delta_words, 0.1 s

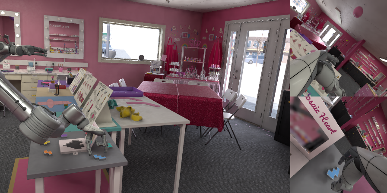R -201 533 1095, 17 94 -29, 90 -4 43, 39, tips 12 12 134, 17 87 136, 6 47 80, -11 43 71. L -700 80 1540, 87 17 -47, -49 9 -87, 104, tips 9 10 133, 25 -112 135, 7 -113 135, -11 -113 131. Base. Camera 1371, 2 21 98, 100 -7 0

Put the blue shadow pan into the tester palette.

R down 11 close 4t500502500i500496500m500500500r500499501 L right 0 tipaway 0 B500500500
